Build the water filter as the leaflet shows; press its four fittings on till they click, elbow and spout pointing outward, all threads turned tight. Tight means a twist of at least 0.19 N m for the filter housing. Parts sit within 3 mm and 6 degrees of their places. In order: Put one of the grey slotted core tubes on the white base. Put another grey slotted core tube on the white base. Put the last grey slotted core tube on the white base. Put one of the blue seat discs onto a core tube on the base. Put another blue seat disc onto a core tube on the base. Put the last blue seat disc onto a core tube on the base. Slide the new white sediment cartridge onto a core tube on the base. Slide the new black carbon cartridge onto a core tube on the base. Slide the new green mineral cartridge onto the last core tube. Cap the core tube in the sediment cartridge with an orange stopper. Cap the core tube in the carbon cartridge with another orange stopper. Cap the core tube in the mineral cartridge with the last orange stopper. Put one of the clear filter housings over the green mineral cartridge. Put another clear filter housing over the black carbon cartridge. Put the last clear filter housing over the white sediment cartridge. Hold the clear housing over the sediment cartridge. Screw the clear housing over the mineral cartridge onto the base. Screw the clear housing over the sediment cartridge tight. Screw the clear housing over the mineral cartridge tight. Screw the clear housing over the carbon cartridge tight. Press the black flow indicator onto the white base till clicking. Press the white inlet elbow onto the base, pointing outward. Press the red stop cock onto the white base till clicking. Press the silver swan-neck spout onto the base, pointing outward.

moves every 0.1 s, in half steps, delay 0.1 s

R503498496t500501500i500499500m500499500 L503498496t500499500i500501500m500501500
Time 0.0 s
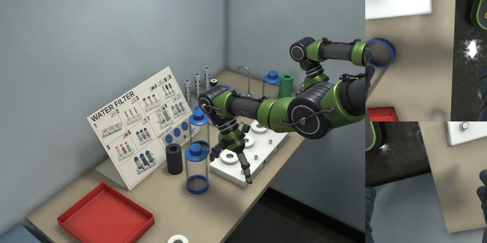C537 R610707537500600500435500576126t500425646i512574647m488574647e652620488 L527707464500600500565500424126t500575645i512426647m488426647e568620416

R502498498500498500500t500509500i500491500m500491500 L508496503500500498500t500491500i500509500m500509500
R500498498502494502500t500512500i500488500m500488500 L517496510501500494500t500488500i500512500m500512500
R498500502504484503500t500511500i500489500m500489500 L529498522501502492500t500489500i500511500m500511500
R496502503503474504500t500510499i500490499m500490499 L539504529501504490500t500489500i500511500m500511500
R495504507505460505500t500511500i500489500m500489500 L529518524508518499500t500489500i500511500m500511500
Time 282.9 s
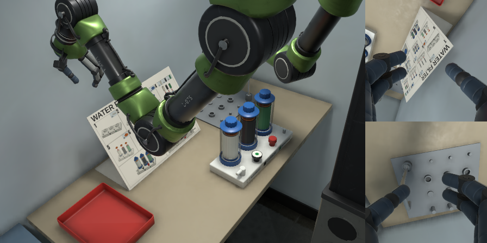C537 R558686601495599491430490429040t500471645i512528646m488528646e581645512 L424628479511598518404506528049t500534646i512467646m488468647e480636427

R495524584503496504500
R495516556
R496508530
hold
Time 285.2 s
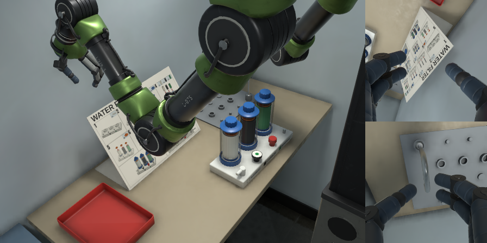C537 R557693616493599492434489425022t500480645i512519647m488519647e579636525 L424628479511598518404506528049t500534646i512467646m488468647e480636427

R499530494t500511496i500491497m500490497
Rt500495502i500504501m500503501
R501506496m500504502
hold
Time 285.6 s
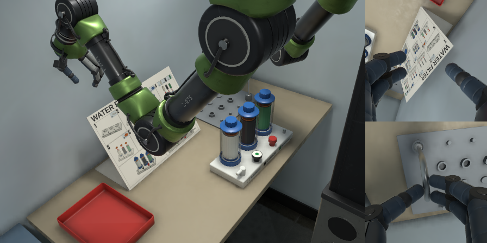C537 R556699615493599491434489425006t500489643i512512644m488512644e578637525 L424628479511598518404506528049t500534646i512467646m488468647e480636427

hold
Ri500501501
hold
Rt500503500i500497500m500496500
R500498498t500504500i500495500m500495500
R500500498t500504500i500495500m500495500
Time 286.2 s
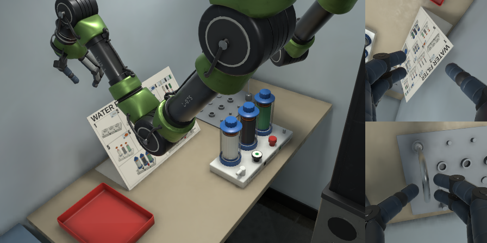C537 R556699615493599492434489425017t500482645i512517647m488517647e578637525 L424628479511598518404506528049t500534646i512467646m488468647e480636427

Rt500504500i500495500m500494500
Rt500504500i500495500m500495500
Rt500504500i500495500m500494500
Rt500499500i500498500m500499499
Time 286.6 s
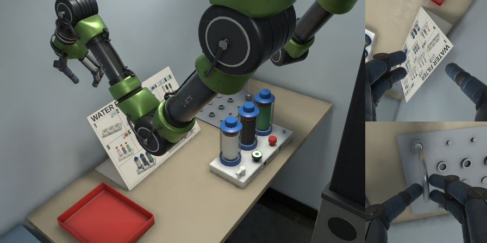C537 R556699615493599492434489425007t500487645i512512647m488511647e578636525 L424628479511598518404506528049t500534646i512467646m488468647e480636427

Rt500503498i500498498m500496498
Rt500508496i500495497m500494497
Rt500511496i500494497m500492497
hold
Rt500509497
Ri500493498
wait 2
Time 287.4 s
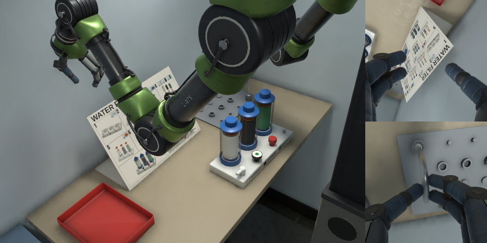C537 R556699615493599492434489425004t500488645i512510647m488510647e578636525 L424628479511598518404506528049t500534646i512467646m488468647e480636427

R500484498
R500470498
R502446498
R510428497500502500500
R541422497500514500500
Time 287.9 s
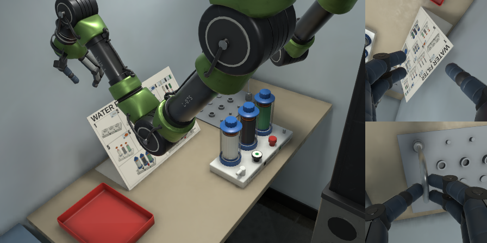C537 R556696615493599492434489425004t500488645i512510647m488510647e578637525 L424628479511598518404506528049t500534646i512467646m488468647e480636427

R573428495500528500500
R593442496500536500500
R591454496500536500500
R573466497500528500500
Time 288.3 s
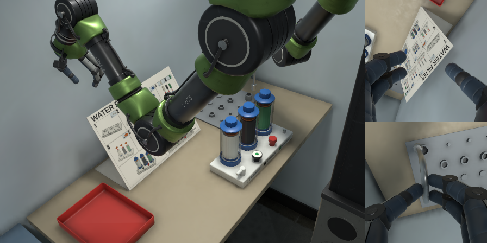C537 R564685615492599493427489433004t500488645i512510647m488509647e582637525 L424628479511598518404506528049t500534646i512467646m488468647e480636427

R551476497498520500500
R529484496
hold
R504494497500502500500
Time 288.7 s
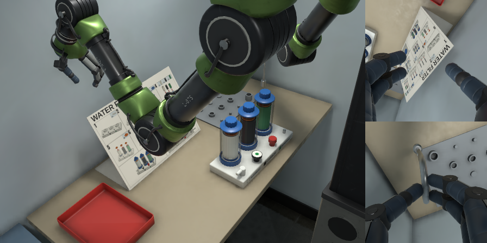C537 R574681615491599493418489443004t500488645i512510647m488509647e585638525 L424628479511598518404506528049t500534646i512467646m488468647e480636427

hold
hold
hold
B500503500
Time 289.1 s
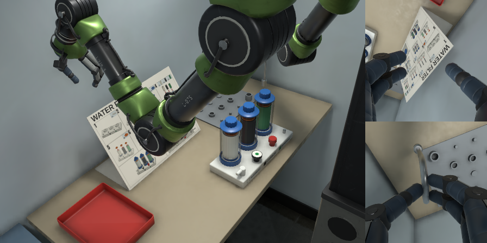C537 R575681615491599493418489444004t500488645i512510647m488509647e585638525 L424628479511598518404506528049t500534646i512467646m488468647e480636427

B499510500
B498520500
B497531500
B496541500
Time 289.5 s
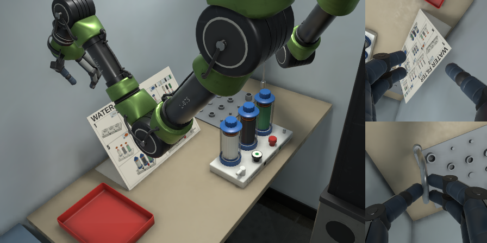C537 R572681611491599493418488444004t500488645i512510647m488509647e583638522 L422628476511598518404506528049t500534646i512467646m488468647e478636423

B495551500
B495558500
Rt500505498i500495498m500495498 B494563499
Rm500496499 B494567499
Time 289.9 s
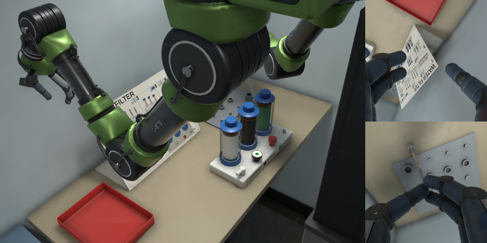C537 R558680593491599493418489444000t500495643i512505645m488504645e571638506 L408628457511598518404506528049t500534646i512467646m488468647e466636407

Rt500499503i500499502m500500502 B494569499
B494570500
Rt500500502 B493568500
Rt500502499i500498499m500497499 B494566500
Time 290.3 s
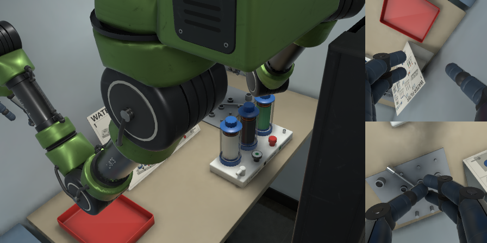C537 R541681570491599493418489444000t500494645i512505647m488505647e554638483 L391628434511598518404506528049t500534646i512467646m488468647e449636385

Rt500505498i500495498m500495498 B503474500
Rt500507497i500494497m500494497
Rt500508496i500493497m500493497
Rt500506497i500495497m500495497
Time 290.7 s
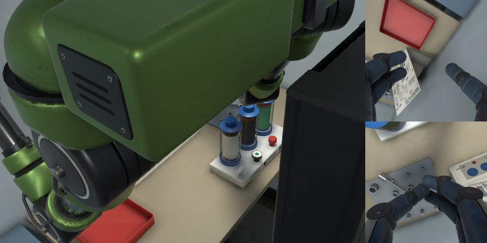C537 R540675560493600497417493445000t500496645i512503646m488503646e553637476 L385630426514597521405508530049t500534646i512467646m488468647e447636379

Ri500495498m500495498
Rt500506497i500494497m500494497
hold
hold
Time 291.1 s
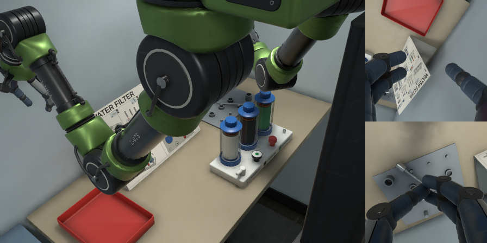C537 R550684581489599492417486445000t500496644i512503646m488503646e554638486 L399626449510598516405505530049t500534646i512467646m488468647e449636387

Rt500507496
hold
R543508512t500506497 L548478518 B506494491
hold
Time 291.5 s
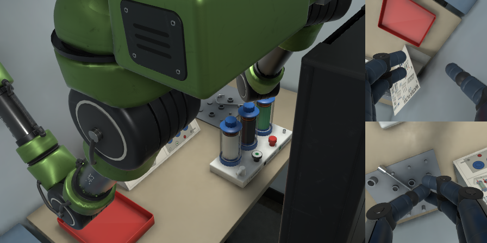C537 R538677566493600495418491443000t500496644i512503646m488503646e552639480 L387629429513597520404507528049t500534646i512467646m488468647e447636382

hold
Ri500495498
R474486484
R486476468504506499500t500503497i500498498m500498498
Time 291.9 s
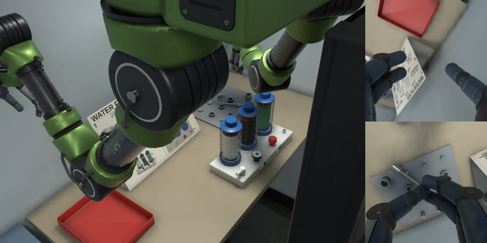C537 R546683579490599492417488446000t500496644i512503646m488503646e554638486 L393629447511598516405506530049t500534646i512467646m488468647e448636389

R503482474504516501500t500492500i500508500m500508500
R514504502502536502500t500480501i500520501m500520501
R515526526499560504500t500477502i500523501m500523501
R507540537497586506500i500517501m500517501
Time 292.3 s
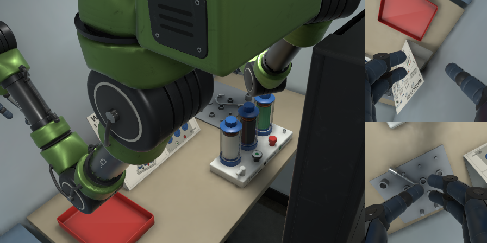C537 R544680573490599496412489455013t500484644i512514646m488514646e553638485 L391628439512598519405506530049t500534646i512467646m488468647e447636388

R501544538497606506500
R498538530499622504500i500503500
R499532522501630504500 L498500488
R504528517502634502500t500501500i500499500m500499500
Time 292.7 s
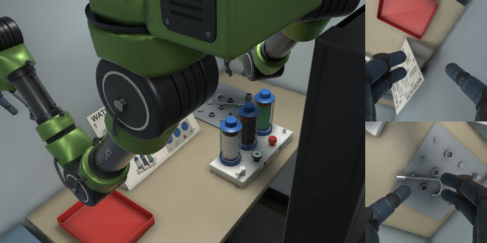C537 R544688581485599501402485509037t500472645i512527647m488526647e553631494 L392629444512598517405506530049t500534646i512467646m488468647e447636389

R508528517501634504500i500499500m500499500
R510526517501634504500
R508524515501634504500
R509518509499636506500
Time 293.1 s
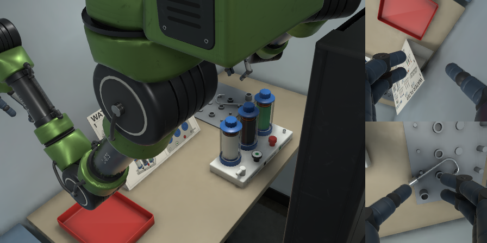C537 R545692584488598513432483571036t500473645i512526647m488526647e553622504 L392628442512598518405506530049t500534646i512467646m488468647e447636389

R508512501497636506500
R511508495495636507500
R511506489493634507500
R515506490491634509500
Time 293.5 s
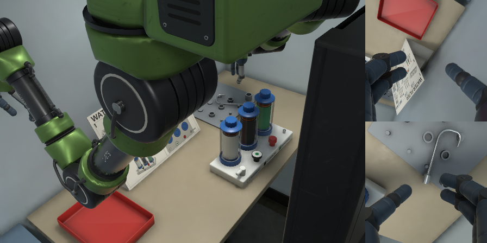C537 R546695585497598518498482598035t500473645i512526647m488526647e556617508 L392628443512598518405506530049t500534646i512467646m488468647e447636389

R515506490487634508500
R515506492485632510500
R515504492483626510500
R513502492485614510500
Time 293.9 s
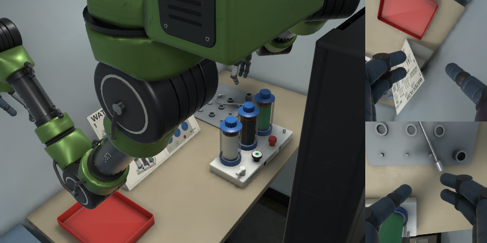C537 R549696584503599511564489576035t500473645i512526647m488526647e561618507 L392628443512598518405506530049t500534646i512467646m488468647e447636389

R511500489487598508500
R509500491491578509500
R507498493493556507500
R505498495496536503500
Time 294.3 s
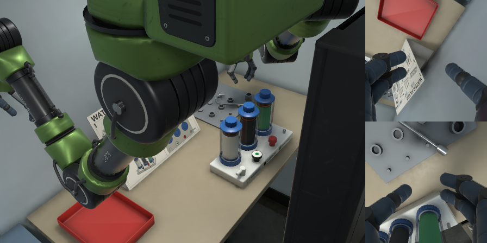C537 R550697583502600502594497535035t500473645i512526647m488526647e565623503 L392628442512598518405506530049t500534646i512467646m488468647e447636389

hold
R501500496500508500500
hold
hold
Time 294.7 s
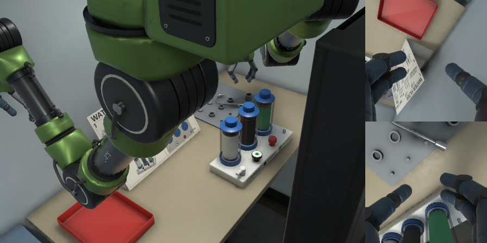C537 R551697583501600500597499524035t500473645i512526647m488526647e566625502 L392628443512598518405506530049t500534646i512467646m488468647e447636389

hold
R501496496
hold
R499496496 B500499500
B500498500
R497498494 B500498500
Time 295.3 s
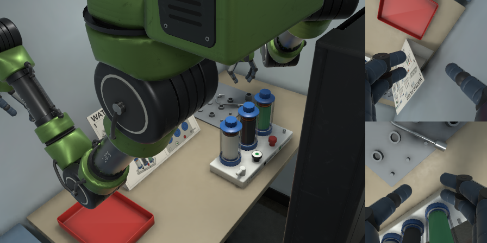C537 R551697583501600501597498524035t500473645i512526647m488526647e566625501 L392628443512598518405506530049t500534646i512467646m488468647e447636389

R497498492 B500497500
R495498489 B500497500
R493498489 B500496501
R493498489 B500496500
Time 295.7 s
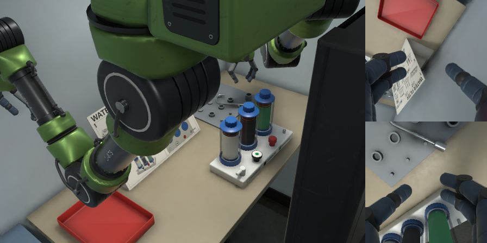C537 R551697583501600501597498524035t500473645i512526647m488526647e567626502 L393628444512598518405506530049t500534646i512467646m488468647e448636390

R491496489 B500495500
R492498487 B500495500
R490496487 B500494500
R488498484 B500493500
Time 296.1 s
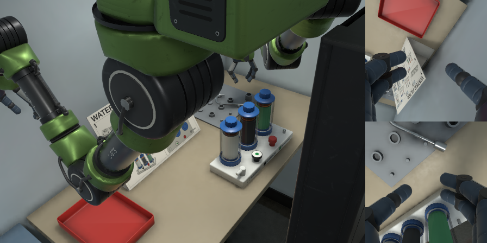C537 R551697584501600501597498524035t500473645i512526647m488526647e567627502 L394628445512598518405506530049t500534646i512467646m488468647e449636391

R488498484 B500493500
R486498482 B499493500
R486498482 B499492500
R484496480 B500491500
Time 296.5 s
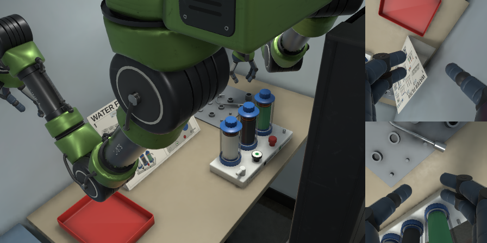C537 R551697584501600501597498524035t500473645i512526647m488526647e569630501 L396628447512598518405506530049t500534646i512467646m488468647e451636393

R484498480 B500491500
R482498482 B500491500
R483498480 B500490500
R481498477 B500489500
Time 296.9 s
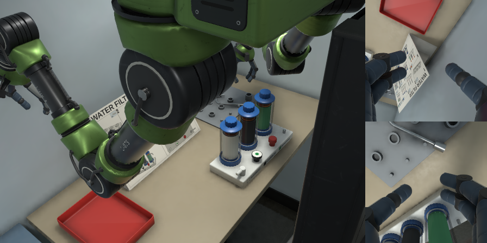C537 R551697584501600501597498524035t500473645i512526647m488526647e570632501 L399628450512598518405506530049t500534646i512467646m488468647e454636396

R481498475 B500489500
R481498475 B500489500
R481498473 B500488500
R477498473 B500487500
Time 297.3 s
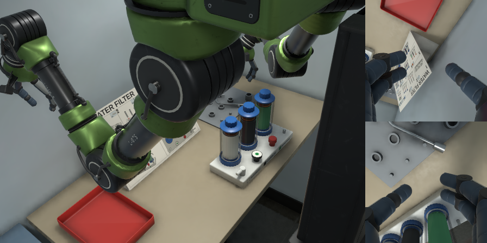C537 R551697584501600501597498524035t500473645i512526647m488526647e572635501 L402628453512598518405506530049t500534646i512467646m488468647e457636399

R477496475 B500487501
R477498473 B500487500
R475498473 B499487500
R476498471 B499486500
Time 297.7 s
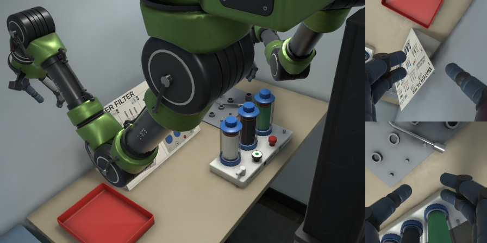C537 R552697584502600501597498524035t500473645i512526647m488526647e574637501 L406628457512598518405506530049t500534646i512467646m488468647e460636403

R474498468 B500485500
R474496470 B500485500
R474500470 B500485500
R472500470 B500485500
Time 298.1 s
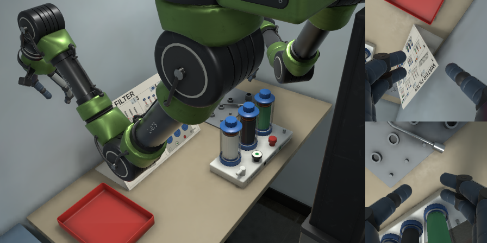C537 R552697584502600501597498524035t500473645i512526647m488526647e577640502 L410628461512598518405506530049t500534646i512467646m488468647e465636407

R472498468 B500484500
R472498466 B500484500
R472496466 B499484500
R472498466 B499484500
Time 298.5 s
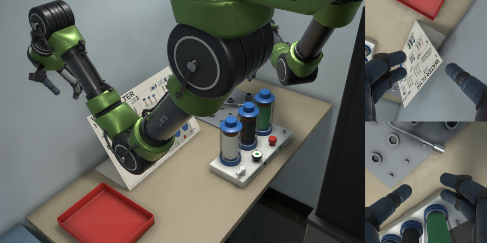C537 R552697585502600501597498524035t500473645i512526647m488526647e581642502 L414628466512598518405506530049t500534646i512467646m488468647e469636412

R470498466 B500483500
R468498466 B500483500
R468500466 B500482501
R468498466 B500482501
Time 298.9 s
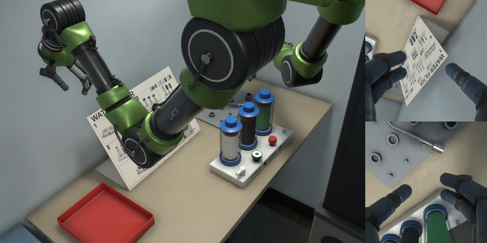C537 R552697585502600501597498524035t500473645i512526647m488526647e584644503 L419628471512598518405506530049t500534646i512467646m488468647e474636417

R470498464 B500482500
R470498464 B499483499
R469498462 B499482500
R469498462 B500482500
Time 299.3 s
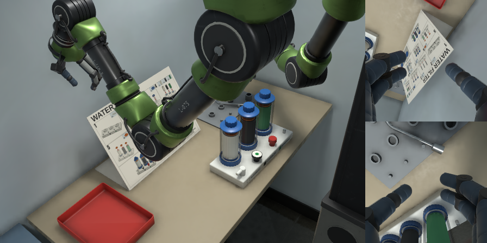C537 R552697585502600501597498524035t500473645i512526647m488526647e588646504 L425628477512598518405506530049t500534646i512467646m488468647e479636422

R469498462 B500482500
R466498465 B500482500
R466498463 B500481501
R466498463 B500481500
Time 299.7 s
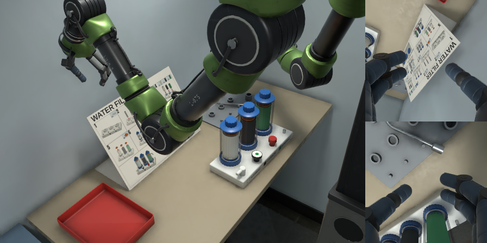C537 R552697585502600501597498524035t500473645i512526647m488526647e593648506 L430628482512598518405506530049t500534646i512467646m488468647e484636428

R469498462 B500482500
R469498462 B500482500
R469500462 B499481500
R466498463 B499481500
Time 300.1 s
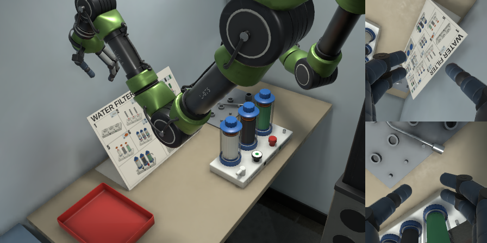C537 R552697585502600501597498524035t500473645i512526647m488526647e597649507 L435628487512598518405506530049t500534646i512467646m488468647e490636433

R468500464 B500482500
R468498464 B500482500
R466498463 B500481500
R466498463 B500481500
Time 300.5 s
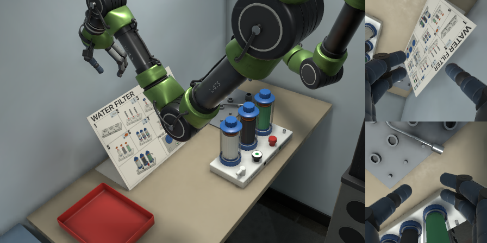C537 R552697585502600501597498524035t500473645i512526647m488526647e602650510 L440628493512598518405506530049t500534646i512467646m488468647e495636439

R468498464 B500482500
R468500464 B499482500
R469498462 B499482501
R468498464 B500482501
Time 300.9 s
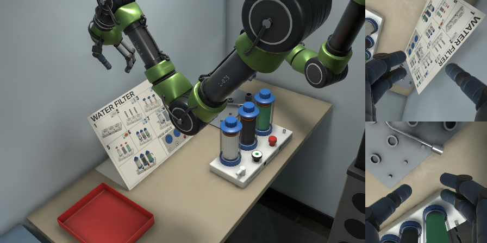C537 R552697585502600501597498524035t500473645i512526647m488526647e607651512 L446628499512598518405506530049t500534646i512467646m488468647e500636444

R470498464 B500483500
R470500466 B500483500
R470500466 B500483500
R470498466 B500483500
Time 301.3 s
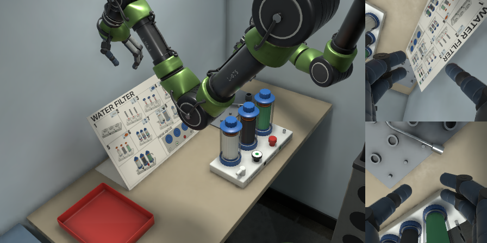C537 R552697585502600501597498524035t500473645i512526647m488526647e612651515 L451629503512598518405506530049t500534646i512467646m488468647e505636450

R470498466 B499483500
R472498466 B499483500
R472498466 B500484500
R474498468 B500484500
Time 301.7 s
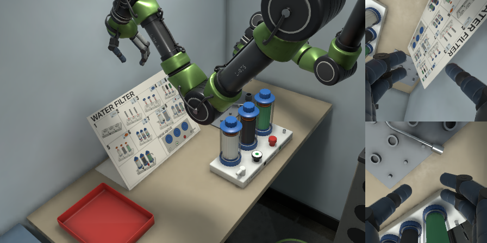C537 R552697585502600501597498524035t500473645i512526647m488526647e616652518 L456628509512598518405506530049t500534646i512467646m488468647e510636455

R472500468 B500485500
R472500470 B500485500
R474498470 B500485500
R474498470 B500485500
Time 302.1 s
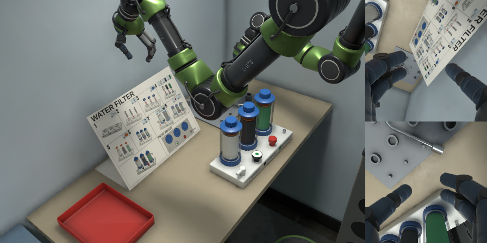C537 R552697585502600501597498524035t500473645i512526647m488526647e620652521 L460629513512598518405506530049t500534646i512467646m488468647e515636459

R478498471 B500486500
R478498471 B500486500
R477498473 B499486500
R477498473 B499487500
